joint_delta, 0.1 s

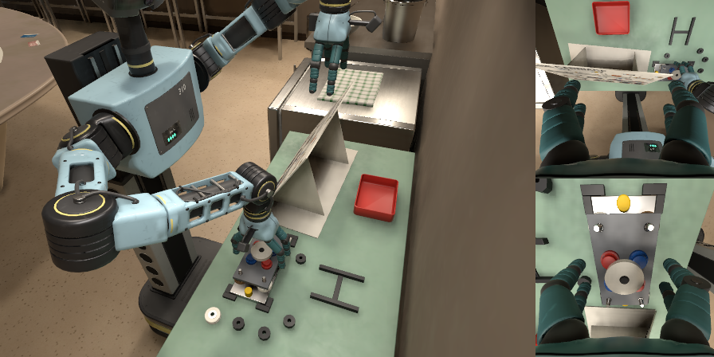R joints 108 49 -117 117 94 -73 -115, 416 -176 64, 0 0 -100, -100 0 0, 101, tips 19 -59 131, 19 59 131, -19 59 131, -19 -59 131. L joints 126 14 -91 57 -63 115 -41, 491 88 402, 0 0 -100, 0 -100 0, 112, tips 19 66 131, 19 -66 131, -19 -66 131, -19 66 131. Torso joints 655. Base. Camera 637 -611 729, -30 68 -67, 93 37 -5

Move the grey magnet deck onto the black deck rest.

R494495482497488519502501t500500500i500501500m500499500r500500500 B500500500
